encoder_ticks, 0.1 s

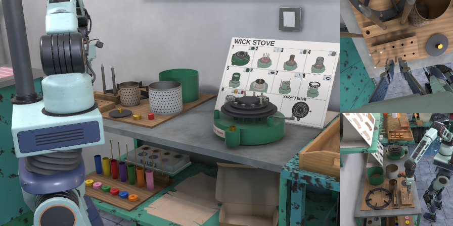R joints -81 48 -3 79 3 53 39, 137 578 955, -1 0 -100, 61 -79 0, 17. Torso joints 427. Base. Camera -43 -1182 1408, 27 91 -31, 95 -30 -5
1122,2591,2012,2952,2085,2652,2497,17,427,0,0,2048

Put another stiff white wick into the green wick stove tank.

1122,2591,2012,2952,2085,2652,2497,0,427,0,0,2048
